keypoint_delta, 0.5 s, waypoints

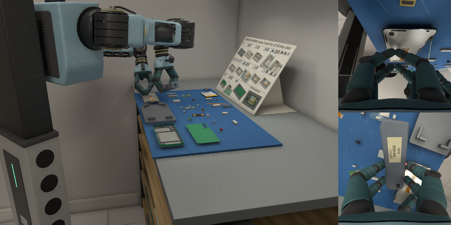R -16 328 1265, 12 97 -21, -87 0 -50, 31, tips 19 -24 131, 19 24 131, -19 27 131, -19 -24 130. L -116 359 1310, 13 77 -63, 98 -1 20, 0, tips 18 8 130, 19 -6 129, -19 -8 130, -19 8 130. Base. Camera 401, 0 33 94, 100 1 0

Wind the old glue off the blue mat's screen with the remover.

R501501498487499492512499507t500518495i499467484m499471490r499532485 L500504500503500500495500498t500501501i500497501m500500501r500500500 B500500500
